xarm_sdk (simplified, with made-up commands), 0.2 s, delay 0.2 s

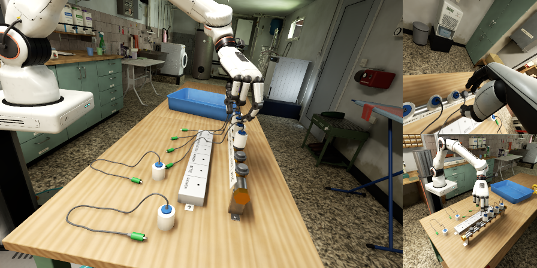R 765 -133 238, 1 -1 -100, 56 -83 1, 52, tips 21 29 177, 34 103 178, 9 103 178, -14 58 92, -31 56 84. Base. Camera 577 -721 421, 12 90 -42, 99 -7 12
arm.set_servo_cartesian([765.4, -133.0, 238.2, 179.3, -0.1, 34.3])
arm.set_gripper_position(327)
arm.move_thumb(21.4, 29.5, 176.9)
arm.move_index(33.7, 103.3, 178.4)
arm.move_middle(8.9, 103.3, 178.2)
arm.move_ring(-13.9, 57.6, 92.1)
arm.move_little(-30.6, 55.6, 84.2)
base.move(0.0, 0.0, 0.0)

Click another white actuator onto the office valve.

arm.set_servo_cartesian([667.6, -151.1, 228.0, 179.6, 0.1, 34.2])
arm.set_gripper_position(326)
arm.move_thumb(21.5, 29.6, 176.9)
arm.move_index(33.9, 104.0, 178.4)
arm.move_middle(8.9, 103.2, 178.6)
arm.move_ring(-13.9, 56.6, 94.1)
arm.move_little(-29.7, 55.7, 84.0)
base.move(-0.1, 0.0, 0.0)
